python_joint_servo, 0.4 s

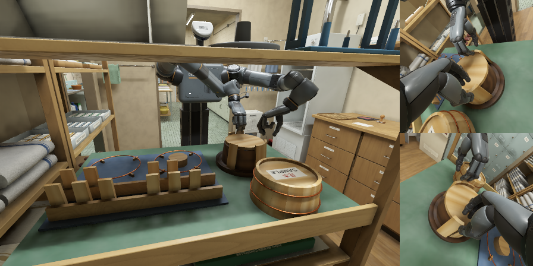R joints 108 22 -102 121 62 -79 133, 413 131 957, -2 0 -100, 100 -8 -2, 29, tips 17 24 124, 26 70 124, 6 69 124, -13 40 66. L joints 62 57 -51 81 119 -95 -89, 562 209 974, 0 -3 -100, 58 82 -3, 28, tips 16 -25 123, 26 -69 125, 6 -69 125, -13 -40 67. Torso joints 666. Base. Camera 1245 -277 1227, -92 22 -32, 23 97 1
right.servo_j([1.881, 0.385, -1.780, 2.110, 1.074, -1.375, 2.317])
right.gripper.move(0.029)
right.move_thumb(0.017, 0.024, 0.124)
right.move_index(0.026, 0.070, 0.124)
right.move_middle(0.006, 0.069, 0.124)
right.move_ring(-0.013, 0.040, 0.066)
left.servo_j([1.075, 1.000, -0.897, 1.406, 2.071, -1.659, -1.558])
left.gripper.move(0.028)
left.move_thumb(0.016, -0.025, 0.123)
left.move_index(0.026, -0.069, 0.125)
left.move_middle(0.006, -0.069, 0.125)
left.move_ring(-0.013, -0.040, 0.067)
torso.move(0.666)
base.move(0.000, 0.000, 0.000)

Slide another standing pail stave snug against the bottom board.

right.servo_j([1.873, 0.318, -1.738, 2.031, 1.159, -1.440, 2.373])
right.move_thumb(0.017, 0.024, 0.123)
right.move_middle(0.006, 0.070, 0.124)
left.gripper.move(0.029)
left.move_thumb(0.016, -0.024, 0.123)
left.move_index(0.026, -0.070, 0.125)
left.move_middle(0.006, -0.070, 0.125)
left.move_ring(-0.013, -0.040, 0.066)
